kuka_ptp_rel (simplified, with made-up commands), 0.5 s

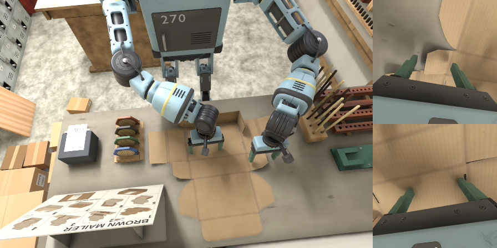R joints 86 -1 -99 59 -106 71 -119, 527 34 16, 14 1 -99, 6 -100 0, 106. L joints 77 33 -75 70 66 -75 39, 591 246 41, 18 -3 -98, 4 -100 4, 80. Torso joints 504. Base. Camera 838 -39 840, -47 0 -89, 8 100 -4

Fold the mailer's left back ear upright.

R: PTP_REL {A1 0.16, A2 0.07, A3 0.02, A4 0.22, A5 -0.04, A6 0.08, A7 0.14}
R: GRIP(106.4)
L: PTP_REL {A1 -0.61, A2 -2.53, A3 -1.17, A4 -1.75, A5 -0.93, A6 1.41, A7 1.29}
L: GRIP(71.1)
